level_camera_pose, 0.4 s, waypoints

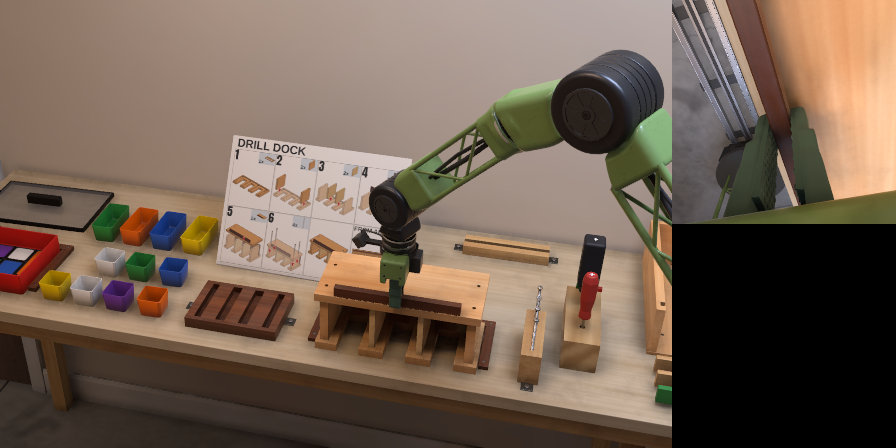R 122 1088 1460, 0 100 3, 25 -3 97, 13. Base. Camera 1224, 0 53 85, 100 -1 0
R531772615500600503525497597013 B500500500

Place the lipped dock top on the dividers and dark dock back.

R531772615502600508525492597000
